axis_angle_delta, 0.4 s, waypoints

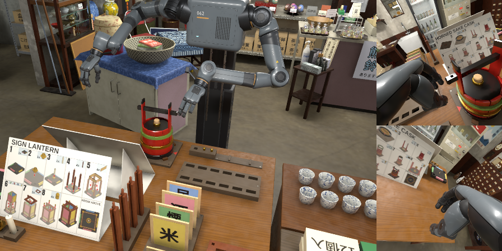R 364 -558 277, 0 0 -100, 94 -34 0, 38, tips 17 19 123, 26 74 125, 6 74 124, -13 40 67. L 437 -43 244, 5 -30 -95, -100 0 -5, 27, tips 17 -25 124, 25 -68 125, 6 -68 125, -13 -40 66. Base. Camera 1661 328 938, -82 -23 -51, -29 96 4

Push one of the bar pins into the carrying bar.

right position: 0.0 -0.1 -0.1; gripper: 3.9; thumb: 0.0 0.0 0.0; index: 0.0 -0.1 0.0; middle: 0.0 0.0 0.0; ring: 0.0 0.0 -0.1
left position: -0.3 -0.8 -0.1; rotation: 0.58 0.78 -0.23 0.1; gripper: 2.7; thumb: 0.0 0.1 0.0; index: 0.0 -0.1 0.0; middle: 0.0 -0.1 0.0; ring: 0.0 0.0 0.0
base: 0.0 0.0 0.0
